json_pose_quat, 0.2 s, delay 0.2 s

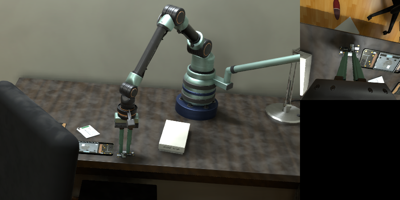R 449 50 13, 0 0 -100, 78 -63 0, 13. Camera 1483 1115 990, -65 -60 -46, -71 70 8
{"arm": {"position": [0.449, 0.050, 0.013], "rotation": [0.000, 0.903, 0.429, 0.000], "gripper": 0.013}}

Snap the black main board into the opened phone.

{"arm": {"position": [0.455, 0.044, 0.034], "rotation": [0.000, 0.888, 0.460, 0.000], "gripper": 0.009}}
